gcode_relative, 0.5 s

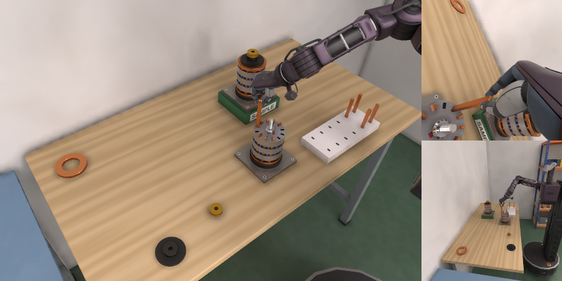R 564 89 237, 13 -12 -98, 88 48 5, 1, tips 13 29 105, 13 49 106, 6 38 53, -9 36 47, -19 35 42. Base. Camera 19 681 891, 56 -42 -72, -60 -80 0

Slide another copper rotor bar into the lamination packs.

G91 G1 X-1.0 Y0.9 Z-3.6 A0.2 B-0.6 C0.5 S0.0
